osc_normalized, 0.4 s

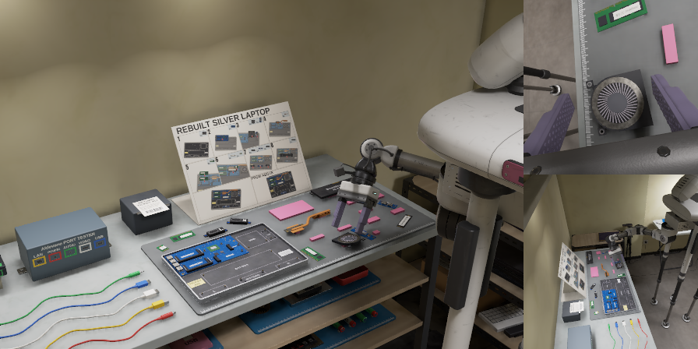R 643 -50 59, -22 57 -79, 97 5 -23, 80. Base. Camera -441 1024 962, 73 -52 -44, -59 -81 0

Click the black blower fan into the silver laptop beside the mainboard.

[-0.017, -0.016, -0.150, 0.030, -0.042, 0.014, -0.46, 0.000, 0.000, 0.000]
